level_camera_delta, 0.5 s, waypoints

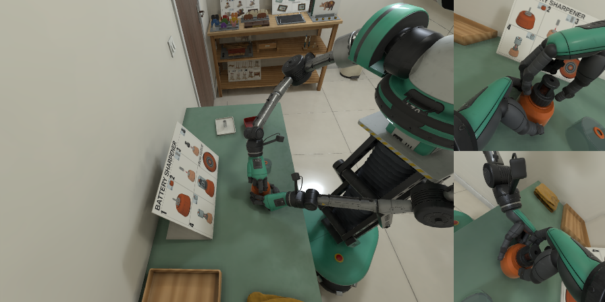R 67 782 474, 1 100 1, 6 1 -100, 51, tips 15 14 124, 24 80 125, 6 80 125, -10 40 66, -21 39 59. L 69 838 464, -38 57 73, 89 0 46, 79, tips 16 2 124, 24 -91 126, 6 -93 126, -10 -43 56, -22 -41 51. Base. Camera 860, -8 76 64, 99 10 0

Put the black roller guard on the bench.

R500499498500609501499t500500500i500500500m500500500r500500500l501499499 L500500500500500500485t502455495i498523499m500521498r500500500l501501501 B500500500
